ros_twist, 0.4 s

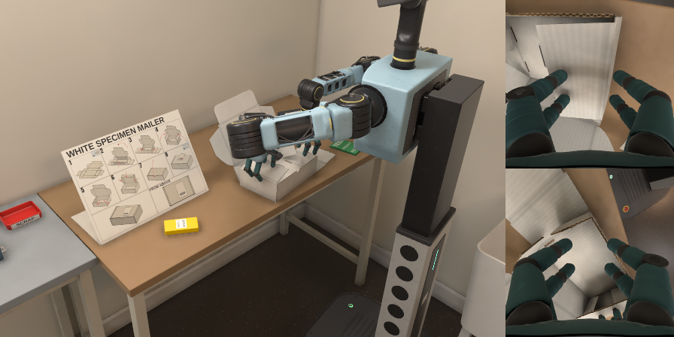R 366 -45 115, 0 -1 -100, -83 56 0, 42, tips 19 -29 131, 19 29 131, -19 28 131, -19 -29 130. L 420 145 97, 9 -32 -94, 1 95 -32, 55, tips 18 36 131, 19 -35 131, -19 -36 131, -19 36 131. Base. Camera -428 1284 991, 52 -67 -53, -78 -62 1

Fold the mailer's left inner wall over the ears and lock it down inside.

right_twist: {linear: {x: 0.041, y: -0.034, z: 0.007}, angular: {x: 0.00, y: -0.01, z: -0.70}}
right_gripper: {position: 0.042}
right_thumb: {thumb_x: 0.000, thumb_y: 0.000, thumb_z: 0.000}
right_index: {index_x: 0.000, index_y: 0.000, index_z: 0.000}
right_middle: {middle_x: 0.000, middle_y: 0.000, middle_z: 0.000}
right_ring: {ring_x: 0.000, ring_y: 0.000, ring_z: 0.000}
left_twist: {linear: {x: 0.000, y: 0.000, z: 0.000}, angular: {x: 0.00, y: 0.00, z: 0.00}}
left_gripper: {position: 0.041}
left_thumb: {thumb_x: 0.000, thumb_y: 0.000, thumb_z: 0.000}
left_index: {index_x: 0.000, index_y: 0.000, index_z: 0.000}
left_middle: {middle_x: 0.000, middle_y: 0.000, middle_z: 0.000}
left_ring: {ring_x: 0.000, ring_y: 0.000, ring_z: 0.000}
cmd_vel: {linear: {x: 0.000, y: 0.000}, angular: {z: 0.000}}
